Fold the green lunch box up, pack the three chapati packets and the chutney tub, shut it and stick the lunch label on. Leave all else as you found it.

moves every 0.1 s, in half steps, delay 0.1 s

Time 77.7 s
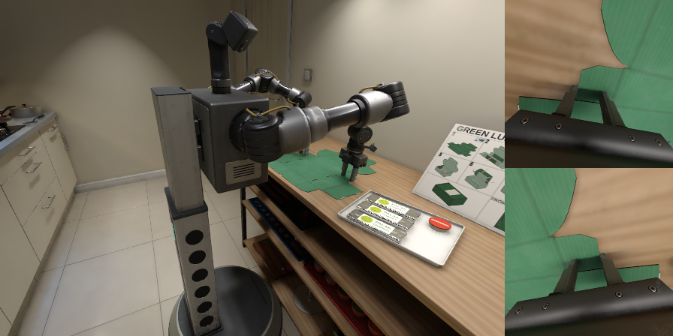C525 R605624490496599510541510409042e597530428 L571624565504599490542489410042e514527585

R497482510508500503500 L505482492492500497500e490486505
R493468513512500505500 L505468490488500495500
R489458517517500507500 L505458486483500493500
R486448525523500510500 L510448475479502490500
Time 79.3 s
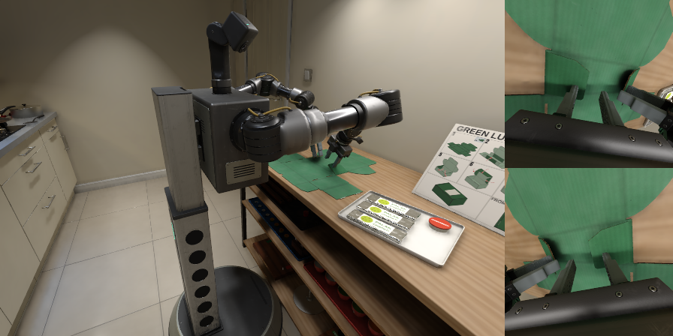C525 R593617518483591538538542417046e596536432 L583617537517591462538458418040e516532585

R500510500 L500510500e504496496
R504476496498500500500 L498474506502500500500e496474498
R505440488496500498500 L495440512504500504500
R512406475492500495500 L490406525508500505500
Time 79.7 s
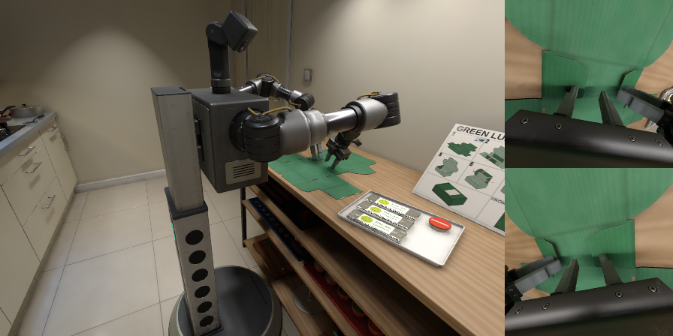C525 R593619518483591538538541417039e596537432 L583618537517591462538458417040e516532585

R511400467487500493500 L482402529515500507500
R508430475490500495500 L486432523
R503470490494500498500 L493472511
hold
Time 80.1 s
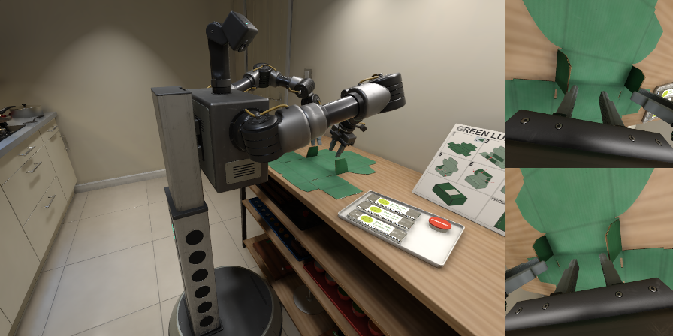C525 R595601513487594532539534415040e594523430 L581601542515594469539465415040e513519583

hold
L502500500
hold
hold
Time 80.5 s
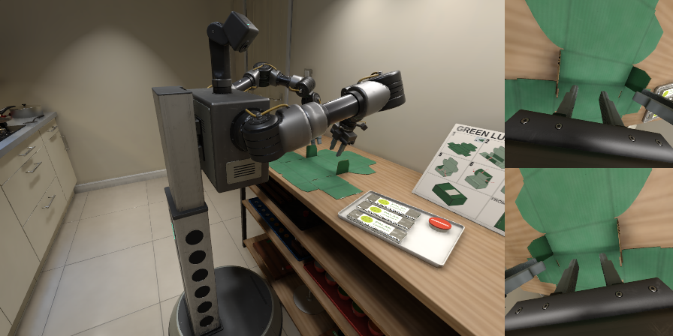C525 R595601513486594531539534414040e594523431 L581601543514594469540466415040e513519583

R498500498
hold
hold
hold
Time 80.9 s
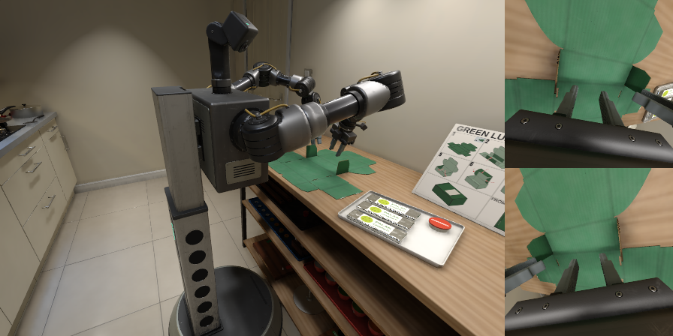C525 R595601513486594531539534414040e594523430 L581601542514594469540466415040e513519583

R473498466496500498500 L456500501504500502500
R449498432494500496500 L414500505506500504500
R433498409492500497500 L388498507508500503500e433478543
R429498407492500497500 L386496507508500503500
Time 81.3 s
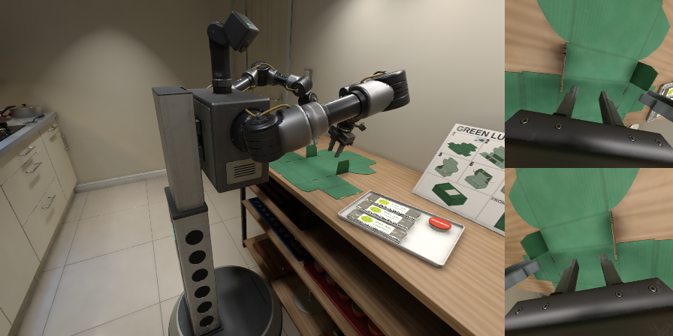C525 R589601505488595529539531413040e596521422 L571601543513595471540468414040e505517589

R431500407490500497500e506480447 L386498507510502505500
R435500409490500497500e502478452 L388500509508502505500
R435500411490500497500e501478458 L390500509508500505500
R433502411490498497500e499482464 L388502509508500505500
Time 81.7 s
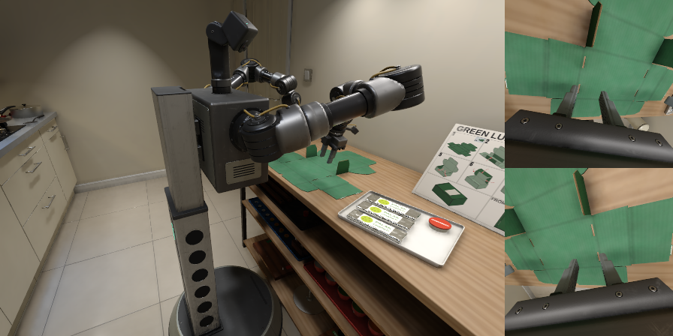C525 R576601487490597523540525412040e597518412 L549601545511597477540475412040e492514596

R435516413490498497500e500492474 L392516506508500505500
R442536420490500497500e503508490 L404536505508500505500
R462568447490500497500e511534513 L436568505508500505500
R480590471490500497500e515556533 L466590505508500505500
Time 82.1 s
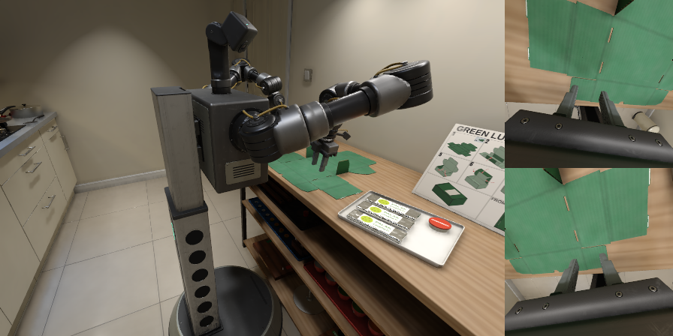C525 R565604472493598518541519411040e597517409 L531604546509598482541480411040e485514599

R493590489490500499500e509560541 L488588503508500505500
R500570496492500497500 L498568500508500505500
R500548496 L498548500
R498532498498500498500 L498532498
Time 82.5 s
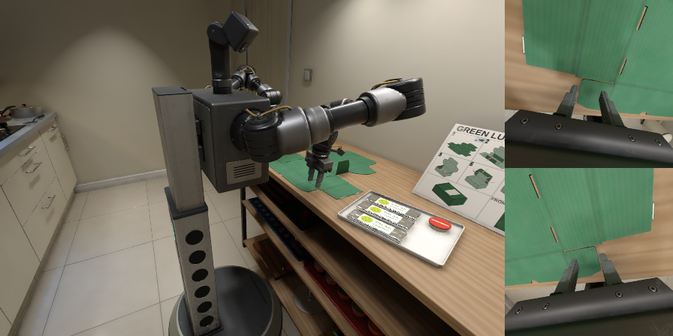C525 R562620469495599512541513410040e599527416 L527620546505599488542487410040e492523599

R498516504 L500518496
R495506510 L503506492
R493504515 L507504485
R491504519 L509504481
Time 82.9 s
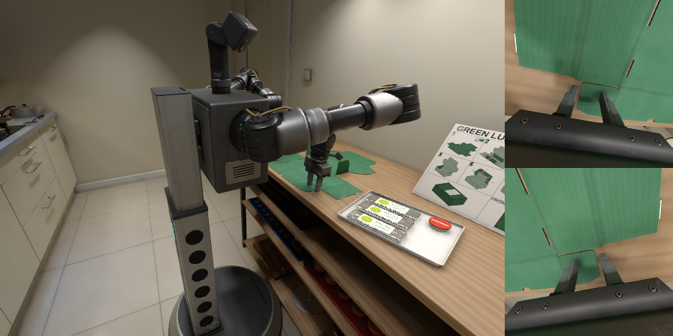C525 R562624469496599510541511409041e599530418 L527624546505599490542489410041e495526598

R495502514 L507502485
R497498510 L505500490
R497492508506500502500 L505492492494502496500
R497482510508500503500 L505482490492502497500
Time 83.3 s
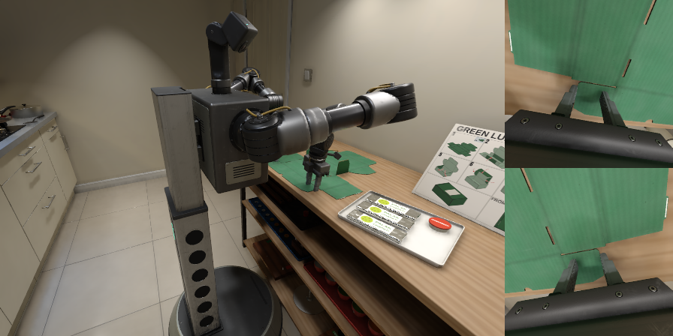C525 R561624470496600509541510409042e599530420 L527624544504599491542490410043e497525597

R495468512512500505500 L505468488488500495500
R491456517517500507507 L507458483483500493500
R486448525523500510500 L510448475477500488507
R483442537529500514500 L515442465471502486500e442490523
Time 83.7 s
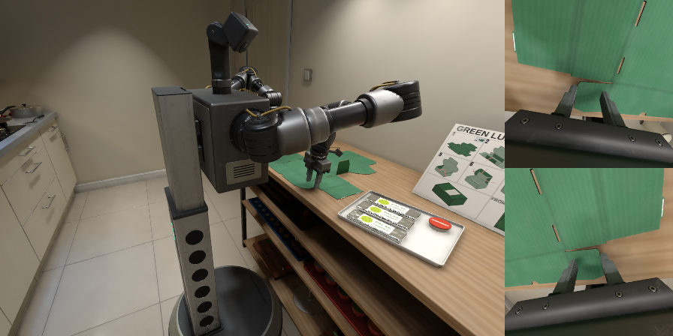C525 R561619471494599514541515410043e599528416 L528619544506599486542485410043e492524599

R476444552535500517500 L524444450467502485500e450498522
R471452566537500517500 L529452436465502485500e469508514
R464472577527500514500 L536472423473500488500e510514501
R462498583517500509500 L538498419481500491500e549512482
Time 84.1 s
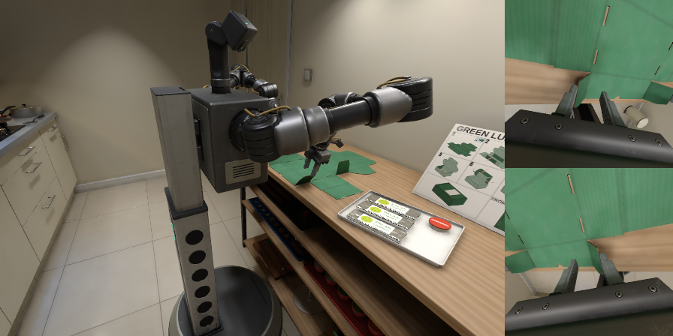C525 R558607478486594532539534415041e600525407 L531607536514594469539466415041e483521602

R464526581 L534526425
R469548569 L529548434
R478554554 L526554448
R485550535e495538542 L517550463
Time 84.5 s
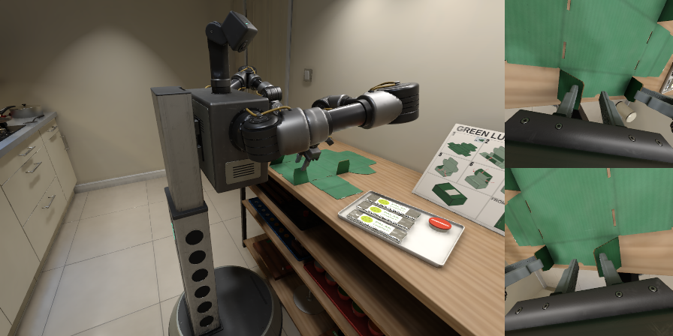C525 R551610493483591537538541417040e599530420 L538610522517591462538458417040e495524598

R489544519 L508544477
R493536511 L503536488
R498524504 L502524498
R500510500 L500508500
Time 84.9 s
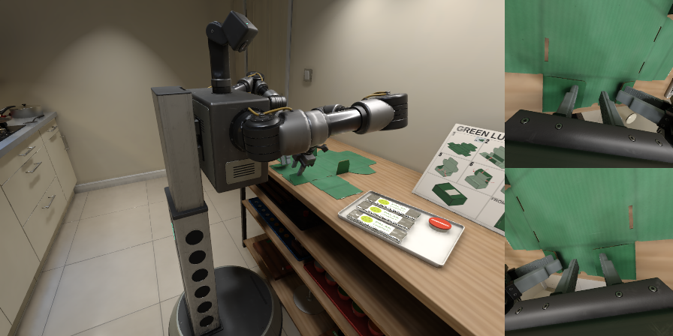C525 R549618498483591538538542417040e598537426 L540618517518591462538458418040e503531595

R504474494498500500500 L498474506502500502500
R505438488496500498500 L495440512504500504500
R510408477492500495500 L490408525510500503500e469410494
R511404467487500493500 L482404529514500505500e465402489
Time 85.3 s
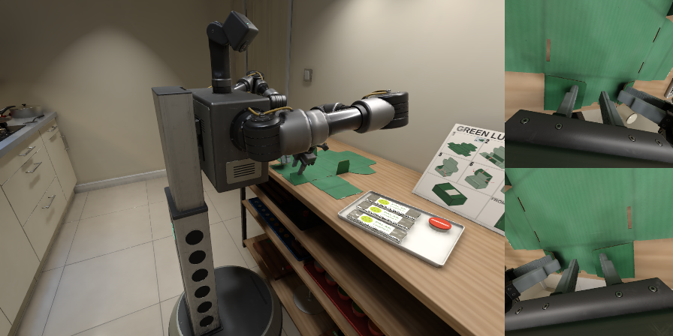C525 R550614497483591537537541417040e598533426 L540614518517591463538459417040e502527595

R508434475488500495500 L486432523510500505500
R503472488
hold
hold
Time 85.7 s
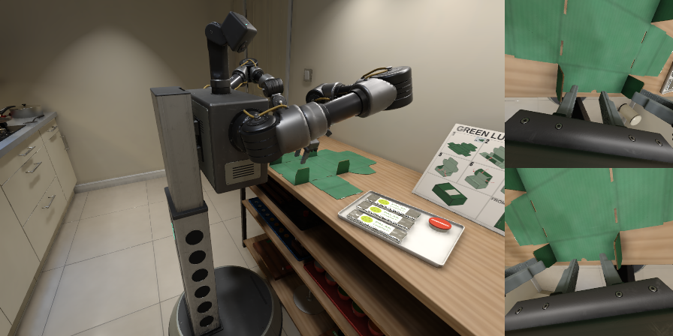C525 R551601492487594531539534414040e596520423 L537601522515594469539465415040e497514593

hold
R498498498
L498498498
L498498498
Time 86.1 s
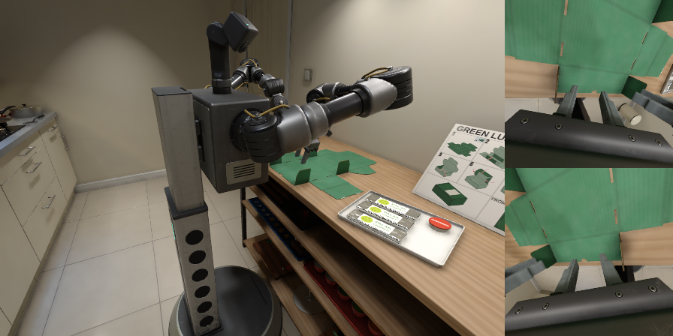C525 R551601493486594531539534414040e596520424 L538601522514594469539466415040e497514593

hold
hold
hold
R532494473498500498520 L501496540504500502520
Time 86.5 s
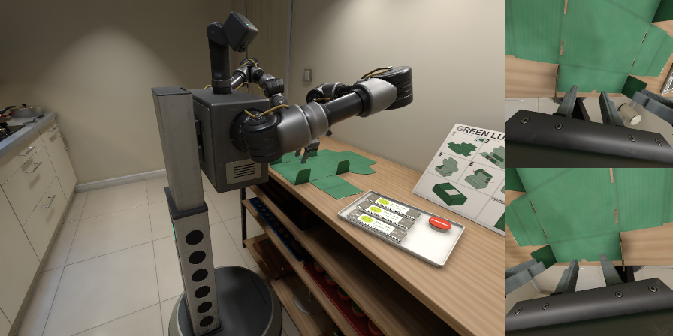C525 R551601493486594531539534414040e596520424 L537601522514594469539466415040e497514593

R564492447494500496500e515488429 L502492582508500503500
R585492429492500497500e515486409 L502492608508500503500
R585496427492500497500 L502496608508500503500
R585502429492500497500 L501504610508500503500
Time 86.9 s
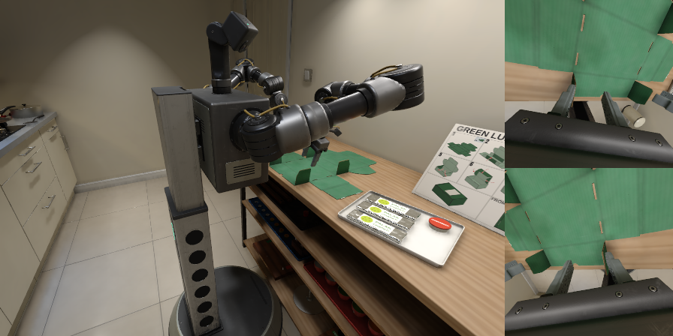C525 R561600485488595528539530413060e597518413 L538600534513595472540469413056e489514597

R587506429490500495500 L503506612510500505500e457504517
R585508431490500497500 L503508610510500505500e465502513
R585510429490500495500 L502510608510500503500e471502510
R581520432492500495500 L502520602510500503500e481510510
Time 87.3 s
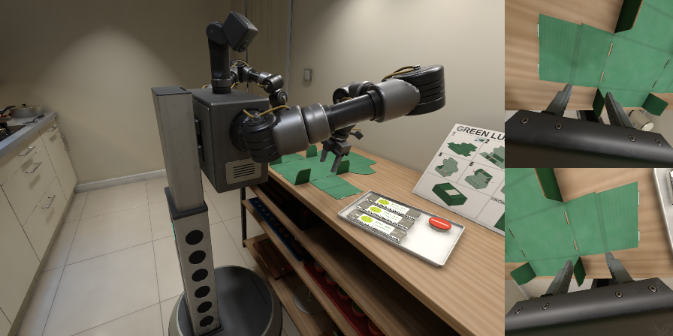C525 R578601471490597522540524412060e599519397 L538601556510597477540475412060e480515602

R574534440492500495500 L503536594510500503500e494516506
R553564462492502497500 L505564566510500505500
R531586484490502497500 L507586534510500503500
R512586495490500495500 L505586512510500503500
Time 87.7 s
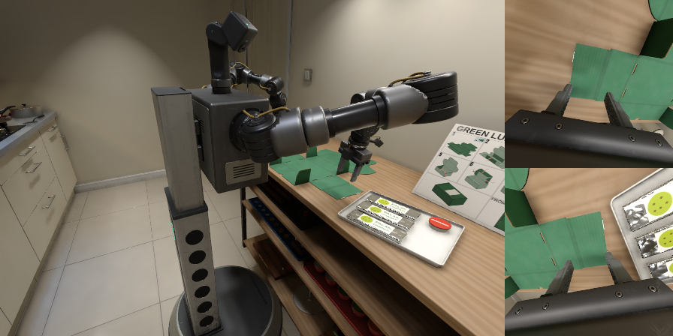C525 R592607459493598517541518411060e599523389 L539607574507598483541482411060e478519603

R504568500492500495500e509530533 L502568504508500503500e528548504
R498546500 L500546500
R496532498 L498532498
R496516504 L502516494
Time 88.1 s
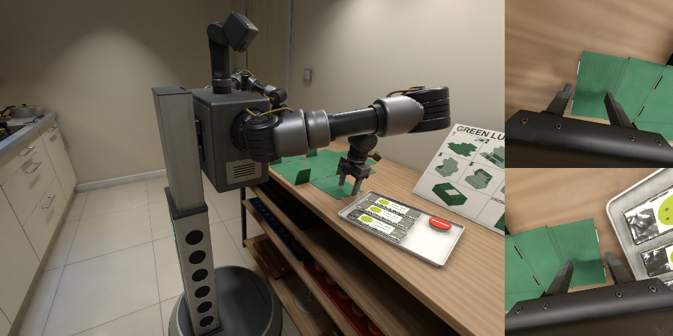C525 R593622459495599511541512409060e601531395 L539622575505599488541487410060e484528604

R495506510 L505504488
R493502519 L509502481500500500500
R490502523 L510502479
R491500519 L507502485
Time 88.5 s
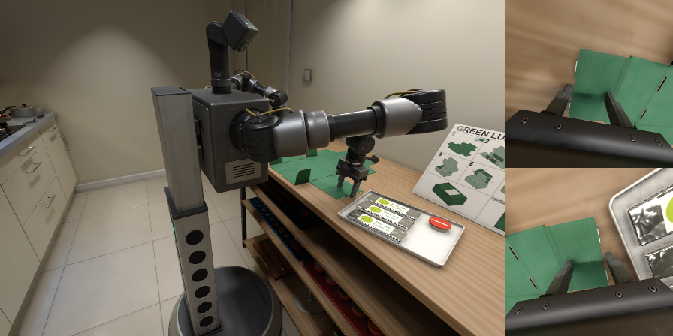C525 R592623460496599510541511409060e602531397 L540623574505599489541488410061e485528603

R493498513 L505498490
R495488512508500503500 L505488490494500496500
R495476512512500505500 L505478490490500495500
R493462515517500507500 L505464488483500491506
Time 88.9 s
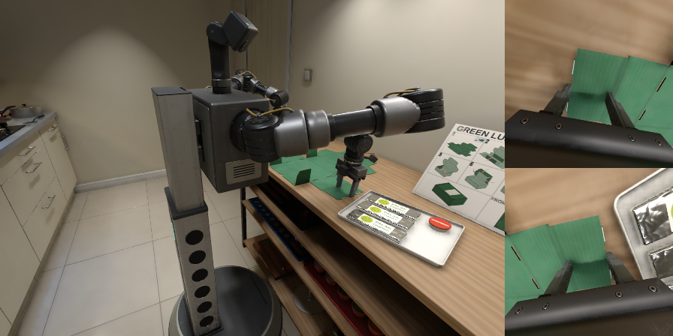C525 R592623461496599510541510409063e601531398 L540623573504599490542489410063e486528603

R489454517521498508507 L509454483479502490500
R488446525525498512500 L512446475475502488500
R485442533529500514500 L515444467473502488500
R479444546529500514500 L521444456471500486500
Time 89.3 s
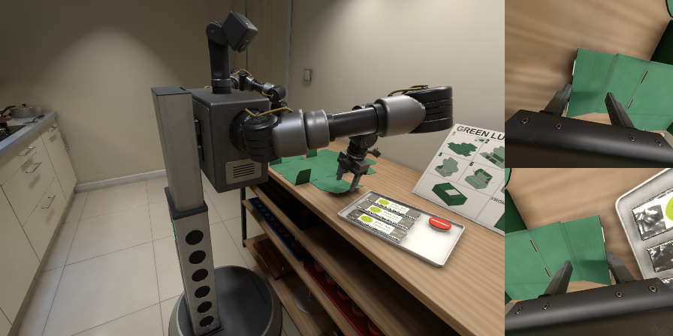C525 R591615462492598519540521411064e601528391 L541615572509598481541479411063e480526605

R474452556529500512500 L526450446471500486500
R471466566525500510500e500504502 L529466438475502488500e494502502
R469482571519498509500e504506522 L531484433481502491500e514504497
R469502571e507512542 L531504433e531506492
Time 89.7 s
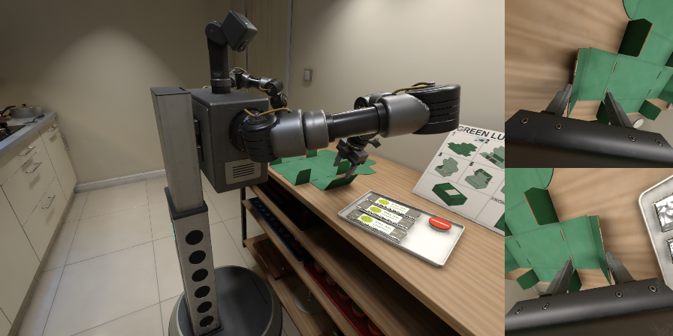C525 R587603472485593535538538416061e600526388 L545603562517592466538462416060e477524605

R471520566506500506500e508520552 L531520435492500499500e539512491
R476534556 L526534444
R485540537 L517540463
R506520496502500500500 L499520510498500500500
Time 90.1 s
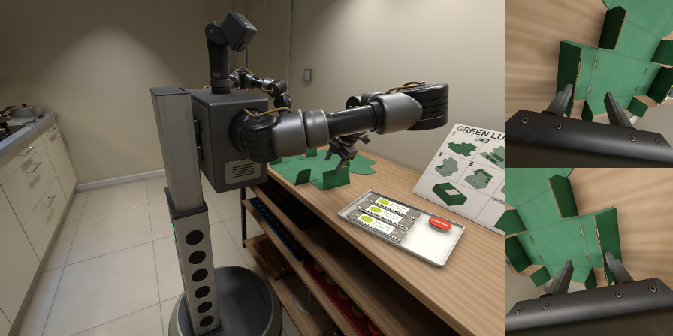C525 R582605482483591537538541417060e601528397 L550605552517591463538459417060e483526603

R524508446500500498500 L474508554502500500500
R530522425496500496500 L463520569506500502500
R524544442492500497500 L472544552508500503500
R509562481490500497500 L493562519508500505500
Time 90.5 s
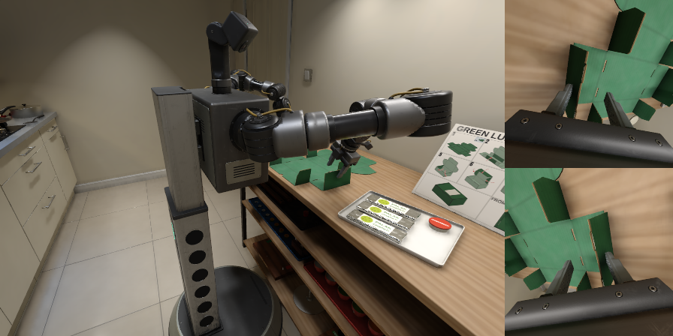C525 R585609476484592536538540416060e601531391 L547609558517592464538460417060e480528605

R497562514492500497500e505522544 L509564489508500505500
R490542529494500496500 L514542475
R490516525 L510516475
R489492515498500498500 L505492484502500500500
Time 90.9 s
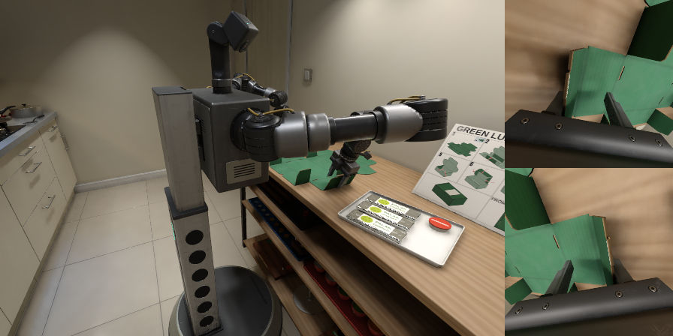C525 R585620476486594531539534414060e602535398 L548620558514594469539466415060e485533604

R493478509496500496500 L503478488506500502500e513476491
R493462515490500495500 L507462485512500503500e527458480
R490450523483500491500 L512450477519500509500
R481440540475500488500 L519442460525500512500
